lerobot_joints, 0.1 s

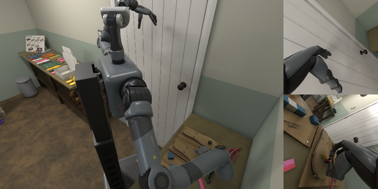R joints -15 56 -4 101 108 -64 -119, 414 -336 47, 43 23 -87, -18 97 17, 8, tips 17 29 107, 25 64 109, 6 43 75, -13 41 67. L joints -22 92 87 125 108 -97 12, 353 371 660, 27 19 -95, -91 37 -19, 96, tips 17 13 122, 29 -106 123, 6 -107 125, -18 -107 121. Torso joints 761. Base. Camera -68 -663 848, 27 77 -58, 94 -35 -3
{"right_j1.pos": -14.5, "right_j2.pos": 56.1, "right_j3.pos": -3.9, "right_j4.pos": 101.2, "right_j5.pos": 108.2, "right_j6.pos": -64.1, "right_j7.pos": -118.8, "right_grip.pos": 8, "right_thumb_x.pos": 17.5, "right_thumb_y.pos": 29.3, "right_thumb_z.pos": 107.1, "right_index_x.pos": 25.5, "right_index_y.pos": 63.7, "right_index_z.pos": 108.7, "right_middle_x.pos": 5.6, "right_middle_y.pos": 43.5, "right_middle_z.pos": 74.9, "right_ring_x.pos": -13.1, "right_ring_y.pos": 40.5, "right_ring_z.pos": 66.5, "left_j1.pos": -22.1, "left_j2.pos": 91.8, "left_j3.pos": 86.8, "left_j4.pos": 124.9, "left_j5.pos": 107.6, "left_j6.pos": -96.8, "left_j7.pos": 11.9, "left_grip.pos": 100, "left_thumb_x.pos": 16.9, "left_thumb_y.pos": 12.7, "left_thumb_z.pos": 121.9, "left_index_x.pos": 29.1, "left_index_y.pos": -106.0, "left_index_z.pos": 123.5, "left_middle_x.pos": 5.6, "left_middle_y.pos": -106.9, "left_middle_z.pos": 124.6, "left_ring_x.pos": -18.0, "left_ring_y.pos": -107.0, "left_ring_z.pos": 121.0, "t1.pos": 761.4, "forward.pos": 0.0, "left.pos": 0.0, "turn_left.pos": 0.0}

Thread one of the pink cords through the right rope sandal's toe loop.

{"right_j1.pos": -14.6, "right_j2.pos": 56.1, "right_j3.pos": -4.0, "right_j4.pos": 101.3, "right_j5.pos": 108.1, "right_j6.pos": -64.0, "right_j7.pos": -118.9, "right_grip.pos": 8, "right_thumb_x.pos": 17.5, "right_thumb_y.pos": 28.4, "right_thumb_z.pos": 107.3, "right_index_x.pos": 25.5, "right_index_y.pos": 63.8, "right_index_z.pos": 108.6, "right_middle_x.pos": 5.6, "right_middle_y.pos": 43.2, "right_middle_z.pos": 74.8, "right_ring_x.pos": -13.5, "right_ring_y.pos": 40.1, "right_ring_z.pos": 65.8, "left_j1.pos": -22.1, "left_j2.pos": 91.8, "left_j3.pos": 86.9, "left_j4.pos": 124.9, "left_j5.pos": 107.7, "left_j6.pos": -96.9, "left_j7.pos": 11.9, "left_grip.pos": 100, "left_thumb_x.pos": 16.8, "left_thumb_y.pos": 12.7, "left_thumb_z.pos": 121.9, "left_index_x.pos": 29.1, "left_index_y.pos": -106.0, "left_index_z.pos": 123.5, "left_middle_x.pos": 5.6, "left_middle_y.pos": -106.9, "left_middle_z.pos": 124.6, "left_ring_x.pos": -18.0, "left_ring_y.pos": -107.0, "left_ring_z.pos": 121.0, "t1.pos": 761.4, "forward.pos": 0.1, "left.pos": 0.0, "turn_left.pos": 0.0}
